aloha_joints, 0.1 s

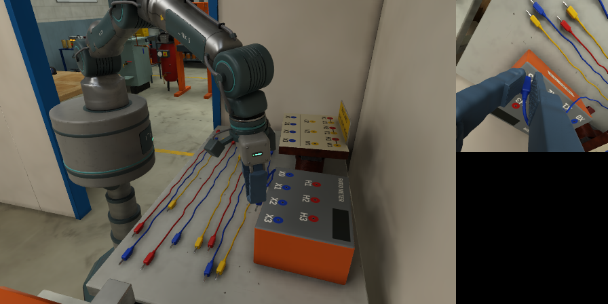R joints 49 61 50 6 66 -61, 545 -551 189, 10 3 -99, -17 99 2, 11. Torso joints 310. Base. Camera 502 -1032 532, -2 89 -46, 100 1 -2
[0.854, 1.066, 0.875, 0.110, 1.155, -1.062, 0.13, 0.310, 0.000, 0.000, 0.000]

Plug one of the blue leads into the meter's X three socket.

[0.882, 1.068, 0.925, 0.327, 1.054, -1.134, 0.00, 0.310, 0.000, 0.000, 0.000]
